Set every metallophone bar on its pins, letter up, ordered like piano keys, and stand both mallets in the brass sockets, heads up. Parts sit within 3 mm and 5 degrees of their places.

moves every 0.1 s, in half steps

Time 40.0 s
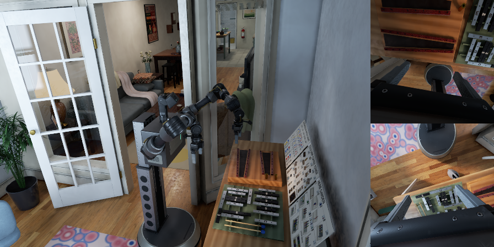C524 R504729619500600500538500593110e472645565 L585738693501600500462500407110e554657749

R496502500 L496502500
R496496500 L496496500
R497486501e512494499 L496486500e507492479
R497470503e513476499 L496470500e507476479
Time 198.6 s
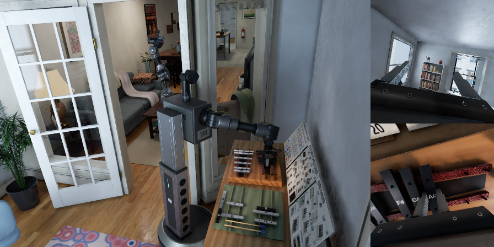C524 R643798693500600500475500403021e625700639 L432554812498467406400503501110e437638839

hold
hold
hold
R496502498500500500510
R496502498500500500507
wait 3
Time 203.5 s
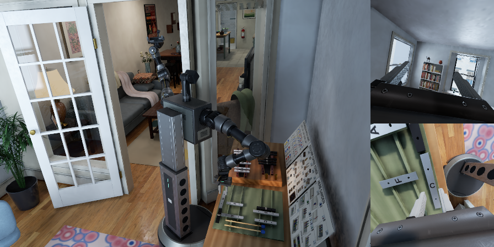C524 R545797612499600500406499533032e592700583 L433554813498467406400503501110e437638839

R491504500
R492512499
R490522498500498500500
R488526497e503504503
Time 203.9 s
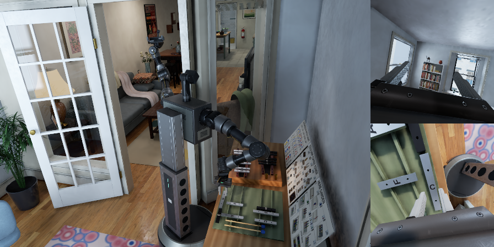C524 R545800612500600500405499532032e593702584 L433554812498467406400503501110e437638839

R488526497e500500500
R490524498
R494522499
R496516500
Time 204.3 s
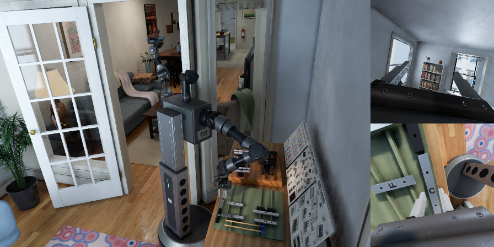C524 R544805612500600500405500532032e592704584 L432554812498467406400503501110e437638839

hold
hold
hold
hold
R492504499
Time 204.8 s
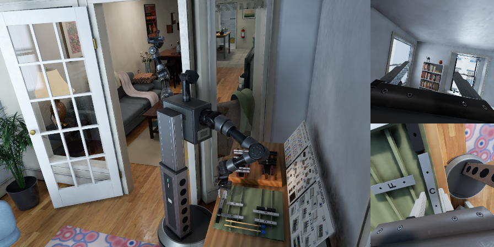C524 R545805612499600500405499532032e592705584 L432554812498467406400503501110e437638839

R494508499
R494512499
R494514499
R493514501e501496503
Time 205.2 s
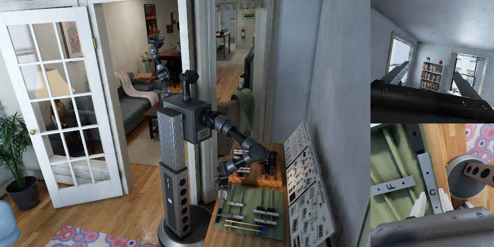C524 R545807611500600500405500532032e592706585 L433554812498467406400503501110e437638839

R493514501e500494500
R494514499
R494514499
R496510500
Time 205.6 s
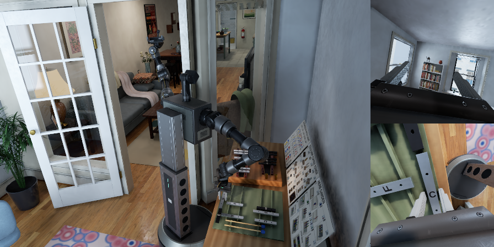C524 R545809611499600500405499532032e591707585 L432554812498467406400503501110e437638839

hold
hold
hold
R494502499501500498480
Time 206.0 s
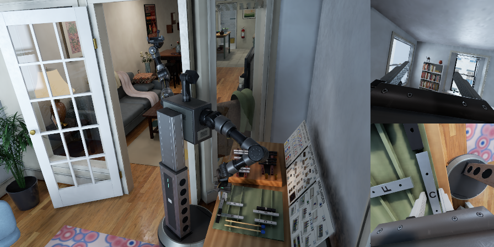C524 R545810612500600500405500532032e592707585 L432554812498467406400503501110e437638839

hold
hold
hold
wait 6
R494492499
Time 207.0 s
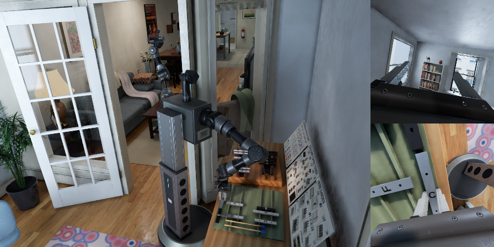C524 R545810612500600500405500532021e591708585 L432554812498467406400503501110e437638839

R492464499e499456482
R492430499e496432474
R491402500500500500500e499416473
R500398496
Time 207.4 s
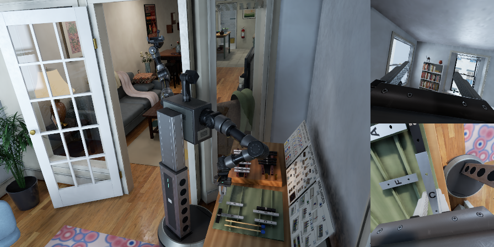C524 R544795611500600500405500532021e590699581 L432554812498467406400503501110e437638839

R519416471500496500500
R540444461500488500500
R560470479502478501500
R575488509502470501500e513382519
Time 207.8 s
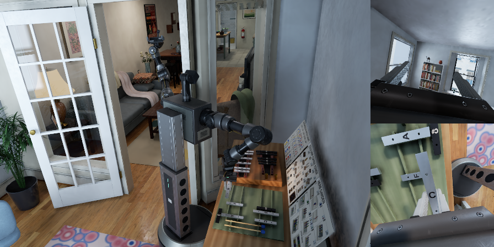C524 R555785607500600501402500522021e592675580 L432554812498467406400503501110e437638839

R587496535500468500500
R593500552500472500500
R591500565500476500500
R585500573500478500500
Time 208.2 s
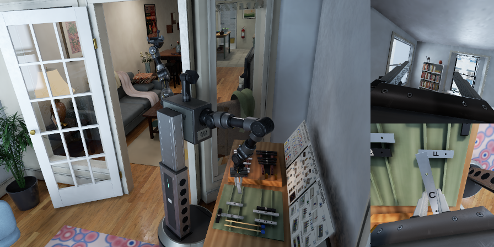C524 R574785618500600501400500503021e594663583 L432554813498467406400503501110e437638839

R574502584498480499500
R565502590498482499500
R554502599498482499500
R544502598500484500500
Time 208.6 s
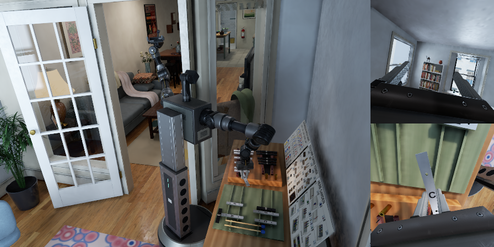C524 R587784638499600500400500491021e598676585 L432554812498467406400503501110e437638839

R529502587501486498500e523660541
R516502573501488498500e529630557
R508504569500488500500e542602573
R502504564500488500500e551566586
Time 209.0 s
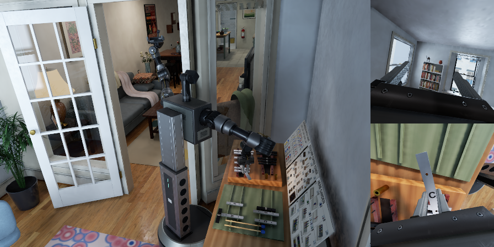C524 R591784653500600501401500483021e603699593 L432554812498467406400503501110e437638839

R499504561498488499500e561536593
R496502557498490499500e562514591
R494502557500490500500e554508590
R487500569500486500500e558504609
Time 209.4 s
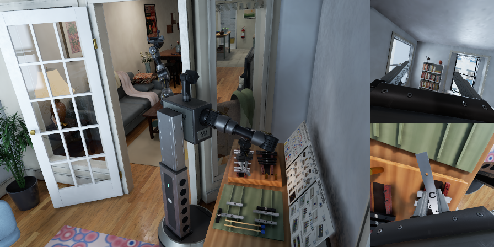C524 R590785664500600500403500476021e613703608 L433554813498467406400503501110e437638839

R476500588500478500500e562504646
R467500603500470500500e560500674
R456500603500464500500e545492682
R457500597500462500500e531478671
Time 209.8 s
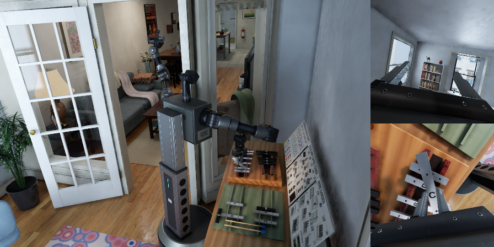C524 R584785684500600500410500456021e624703639 L433554813498467406400503501110e437638839

R470500587500460500500e518466642
R496500588500460500500e508452613
R521500595500462500500e505440592
R539500605500464500500e504428585
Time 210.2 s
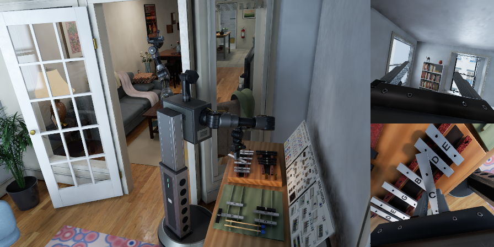C524 R585785702500600500425500434021e627695664 L432554812498467406400503501110e437638839

R546500608500466500500e496450573
R548498609500464500500e491472564
R544498607502464501500e486488561
R545498606503464499500e483488567
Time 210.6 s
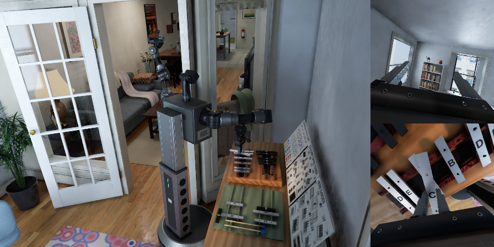C524 R595785724499600499443499418021e625687678 L432554813498467406400503501110e437638839

R546500608503464499500e477492575
R545500606501464498500e474506574
R544498603501464498500e469506574
R537506589501468498500e466510575
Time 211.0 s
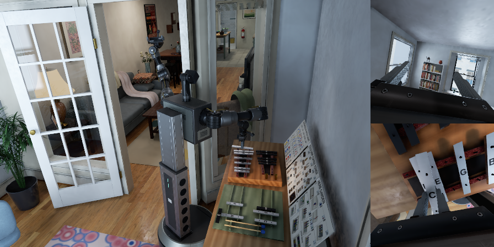C524 R605785745500600500465499406021e621686691 L432554813498467406400503501110e437638839

R531514573501474498500e466508566
R520526548501482498500
R511536529
R504536511
